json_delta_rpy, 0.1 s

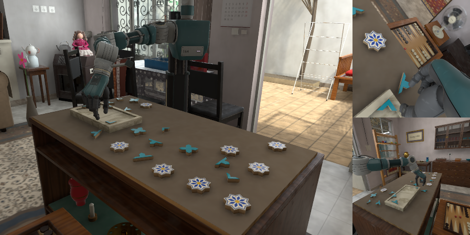R 609 -520 907, -11 8 -99, 79 -60 -13, 22, tips 15 21 124, 16 72 126, 6 43 74, -10 41 66, -22 39 59. Base. Camera 1576 -548 1229, -90 29 -33, 30 95 3

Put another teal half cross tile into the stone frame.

{"arm": {"position": {"x": 6.2, "y": -8.1, "z": -9.8}, "rotation": {"roll": -0.7, "pitch": -1.3, "yaw": 1.7}}}
